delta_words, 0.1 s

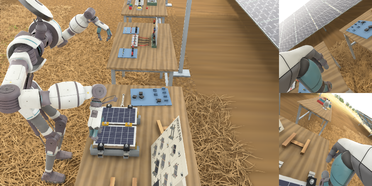R -211 1026 1070, 1 100 -1, -21 0 -98, 16, tips 24 32 133, 25 84 135, 9 54 92. L -302 943 2249, 0 100 0, -100 0 3, 40, tips 21 -28 153, 33 -89 155, 9 -88 155. Base. Camera 1232, 1 56 83, 100 -2 0

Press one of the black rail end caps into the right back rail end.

R down 1 near 2 tipaway 0 open 1t500499500i500500500m500500500 L up 1 near 2 tipaway 0 close 1t500500500i500500500 B498472501
